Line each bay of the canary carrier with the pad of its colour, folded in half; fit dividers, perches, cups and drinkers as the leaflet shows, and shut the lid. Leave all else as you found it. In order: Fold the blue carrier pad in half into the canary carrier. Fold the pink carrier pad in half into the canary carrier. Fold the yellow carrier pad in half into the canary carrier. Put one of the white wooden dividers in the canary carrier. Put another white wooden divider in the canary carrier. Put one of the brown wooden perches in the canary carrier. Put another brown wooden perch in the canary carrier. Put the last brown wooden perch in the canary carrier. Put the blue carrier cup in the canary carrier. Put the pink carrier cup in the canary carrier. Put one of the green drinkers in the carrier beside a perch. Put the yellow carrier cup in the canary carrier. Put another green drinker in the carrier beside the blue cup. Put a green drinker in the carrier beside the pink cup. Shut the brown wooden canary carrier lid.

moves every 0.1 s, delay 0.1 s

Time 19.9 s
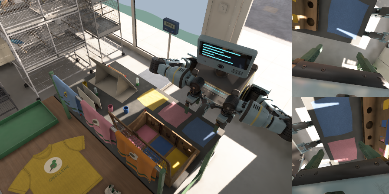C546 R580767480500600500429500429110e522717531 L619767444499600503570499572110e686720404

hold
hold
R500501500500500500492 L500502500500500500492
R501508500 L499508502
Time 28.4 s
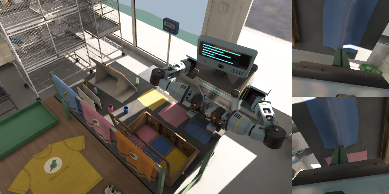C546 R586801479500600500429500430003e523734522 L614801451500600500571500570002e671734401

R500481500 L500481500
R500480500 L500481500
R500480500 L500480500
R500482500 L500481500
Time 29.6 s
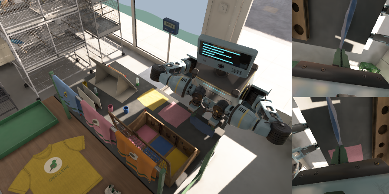C546 R586787479500600500429500430003e523726523 L614787451500600500571500570002e673726402

hold
hold
hold
hold
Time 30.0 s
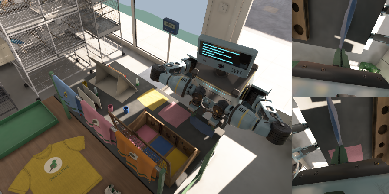C546 R586787479500600500429500430003e523726523 L614787451500600500571500570002e673726402

hold
hold
hold
hold
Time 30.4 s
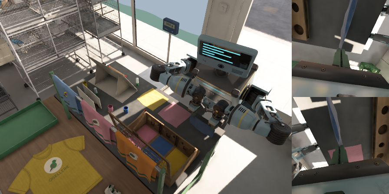C546 R586787479500600500429500430003e523726523 L614787451500600500571500570002e673726402

hold
hold
R499503499 L500503499
R498507499 L499507499
R497511497 L497511497e498503500
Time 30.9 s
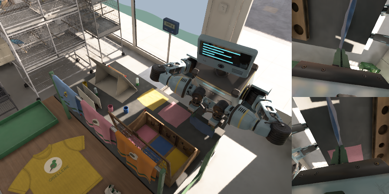C546 R586788479500600500429500430003e523727523 L614788451500600500571500570002e673726402

R495512495e499505500 L495513495e498505499
R493512494e499504501 L493511493e497506499
R492510493 L492510492e497506499
R492510492 L492510492e498504499
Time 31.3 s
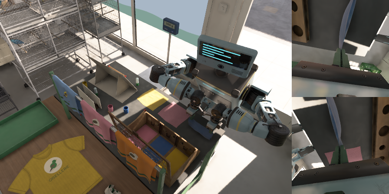C546 R584793477500600500429500430003e522729523 L611793449500600500571500570002e672728402

R491509491 L491509492e497506499
R491509492 L491509492e497505499
R491509492 L492509492
R492510492 L492509491
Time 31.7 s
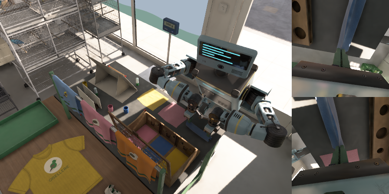C546 R580797473500600500429500430003e522732523 L608797445500600500571500570002e670731402

R492510491 L492510491
R491509492 L492510492
R491509492 L491510492
R492510492 L492510492
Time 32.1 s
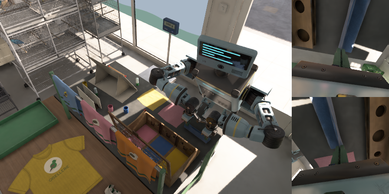C546 R577801470500600500429500430003e521735523 L604801442500600500571500570002e669733401

R492510492 L492510492
R492510492 L492510492
R492511493 L492510492
R492511493 L492510492
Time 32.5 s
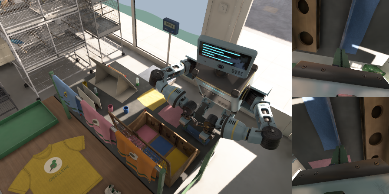C546 R573805466500600500429500430003e521738523 L601805438500600500571500570002e667736401

R492510493 L493510493
R494508494e500501500 L495508494
R496506496500501500530 L496506496500500500531
L498503498
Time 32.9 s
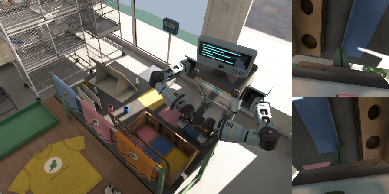C546 R570810463500600500429500430004e522740522 L597809435500600500571500570002e665738401

R499501500500500500500
hold
hold
hold
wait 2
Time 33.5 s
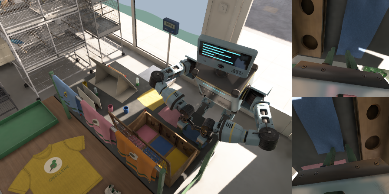C546 R569810463500600500429500430033e522741522 L597810435500600500571500570033e665739402

R501492500500496500503 L501495500
R501485501500491500504 L501490500500500500503
R502485502499486500500 L502485501
R502488502499483500500 L502482501
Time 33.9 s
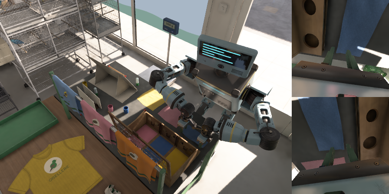C546 R570806463500600500435500424037e521739522 L598807435500600500571500570036e665738402

R502493502499481500500 L503481501
R503498502500481500500e499501501 L505482502e506488500
R503500502500482500500 L507483503e508487500
R502499502499482500500 L509483504
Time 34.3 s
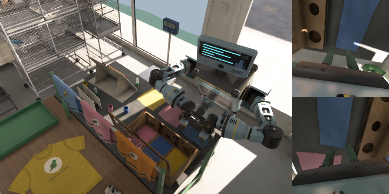C546 R571804464500600499459500409037e521738523 L599799435500600500571500570036e667733402

R502499501499481500500e498497503 L510483505
R503500502499481500500 L510484505
R503500502499482500500 L510485505
R502500502499482500503 L511485504
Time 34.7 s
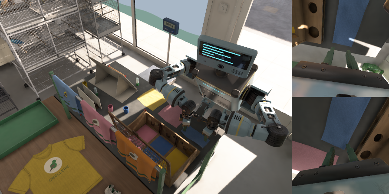C546 R572803465501600498484498401037e521738524 L603793437500600500571500570036e671729402

R502500502499482500500 L510485504
R502500502499482500500 L510484505500500500503
R502500502499482500500 L511484505
R502499502499482500500e499498502 L511485505
